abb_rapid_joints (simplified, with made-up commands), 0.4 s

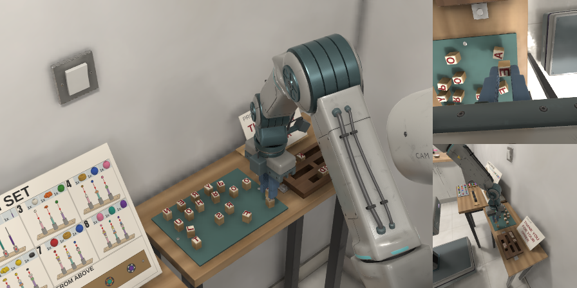R joints 13 40 -11 102 11 39 60, 541 -190 67, 0 0 -100, -100 2 0, 16. Torso joints 525. Base. Camera -171 533 1056, 59 -48 -64, -65 -76 -3
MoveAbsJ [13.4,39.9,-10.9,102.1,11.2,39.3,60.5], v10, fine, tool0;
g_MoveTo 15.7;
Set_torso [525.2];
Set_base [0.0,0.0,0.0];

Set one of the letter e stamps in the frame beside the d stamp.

MoveAbsJ [23.3,43.6,-9.7,94.0,9.8,43.5,53.6], v300, fine, tool0;
g_MoveTo 0.0;
